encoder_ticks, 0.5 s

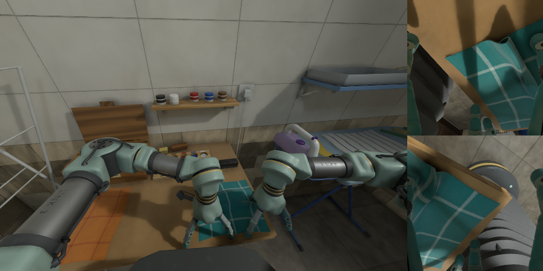R joints 90 53 -100 133 -124 101 43, 344 -229 20, -9 -1 -100, -99 -9 9, 142, tips 0 -82 147, 71 41 147, -71 41 147. L joints 87 9 -95 117 -122 102 81, 329 -29 21, -10 -1 -100, 99 9 -10, 142, tips 0 81 147, 71 -41 147, -71 -41 146. Torso joints 297. Base. Head -3 33. Camera 115 -6 532, 83 -5 -55, -6 -100 0
3072,2655,911,3559,642,3201,2534,142,0,-82,147,71,41,147,-71,41,147,3034,2155,968,3380,659,3206,2973,142,0,81,147,71,-41,147,-71,-41,146,297,0,0,2048,2010,2425

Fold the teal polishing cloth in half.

3068,2652,907,3548,655,3204,2525,133,0,-72,150,71,41,147,-71,41,147,3025,2154,969,3383,667,3206,2975,133,0,72,150,72,-41,147,-71,-41,146,297,0,0,2048,2010,2425
